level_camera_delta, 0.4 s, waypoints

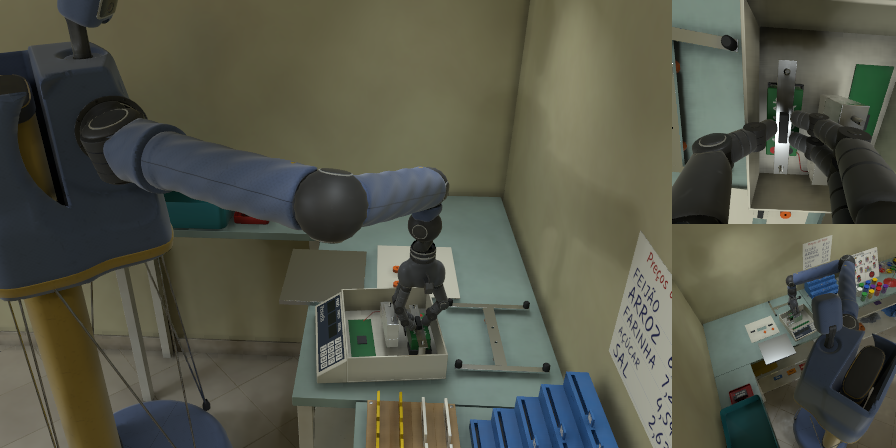R 193 966 1239, 0 100 -1, -100 0 -4, 14, tips 0 -20 176, 15 17 178, -15 17 178. Base. Camera 1048, 0 49 87, 100 1 0

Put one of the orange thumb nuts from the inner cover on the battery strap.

R500486500501501499502t500500500i500502500m500502500 B500500500
